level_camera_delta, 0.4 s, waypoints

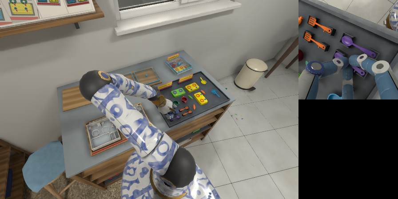R 143 754 470, 50 86 8, -82 50 -29, 3, tips 0 -8 145, 10 4 146, -10 5 146. Base. Camera 781, 0 79 61, 100 0 0

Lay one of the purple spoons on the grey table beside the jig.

R500476500500500500497t500501500i496499498m505499498 B500500500
